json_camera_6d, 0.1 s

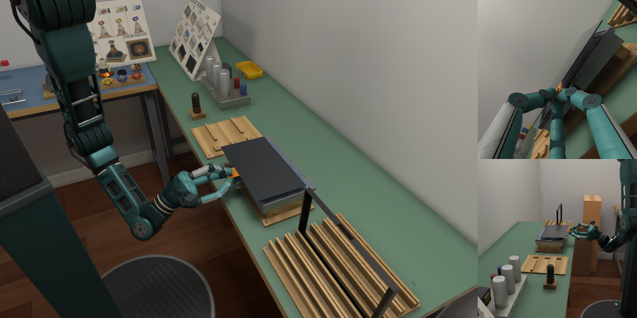R -30 43 827, 91 -32 27, 6 75 66, 0, tips 0 -11 153, 6 3 151, -6 3 152. Base. Camera 643, -1 -77 -64
{"arm": {"position": [-0.030, 0.043, 0.827], "rotation": [0.412, 0.580, -0.702, 0.064, 0.750, 0.658], "gripper": 0.000, "thumb": [0.000, -0.011, 0.153], "index": [0.006, 0.003, 0.151], "middle": [-0.006, 0.003, 0.152]}, "base": [0.000, 0.000, 0.000]}

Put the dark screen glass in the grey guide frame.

{"arm": {"position": [-0.030, 0.046, 0.829], "rotation": [0.412, 0.580, -0.703, 0.073, 0.748, 0.660], "gripper": 0.020, "thumb": [0.000, 0.012, 0.139], "index": [-0.018, -0.011, 0.133], "middle": [0.019, -0.011, 0.132]}, "base": [0.000, 0.000, 0.000]}
